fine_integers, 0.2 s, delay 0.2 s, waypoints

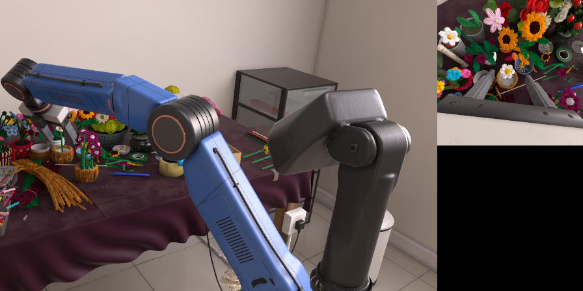R 1137 179 77, 36 -42 -83, -80 -61 -4, 83. Camera -94 532 600, 72 -57 -38, -59 -80 9
113709,17905,7737,25095,-12634,7906,8260

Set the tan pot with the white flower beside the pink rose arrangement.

113634,17274,8673,24627,-14595,6965,8560
